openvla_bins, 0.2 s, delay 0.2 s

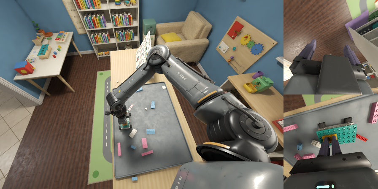R -127 190 760, 0 54 84, -14 -84 53, 13. L -389 851 331, 0 53 85, 58 -69 44, 94. Base. Head -55 58. Camera 832, 0 -53 -84

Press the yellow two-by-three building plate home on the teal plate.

129 130 130 128 128 128 35 128 128 128 128 128 128 255 128 128 128 128 128
